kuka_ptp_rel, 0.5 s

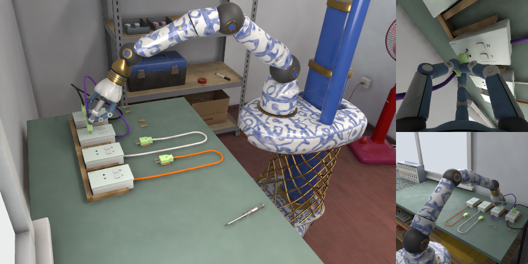R joints -7 47 -24 74 -134 -33 18, 764 -60 89, 57 5 -82, -48 83 -28, 8, tips 0 -15 146, 3 1 141, -15 9 147. Torso joints 428. Base. Camera 861 966 686, -36 -76 -54, -92 40 5

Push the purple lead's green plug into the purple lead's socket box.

PTP_REL {A1 -0.37, A2 -0.61, A3 -0.51, A4 0.08, A5 -0.33, A6 -0.67, A7 0.49}
GRIP(0.0)
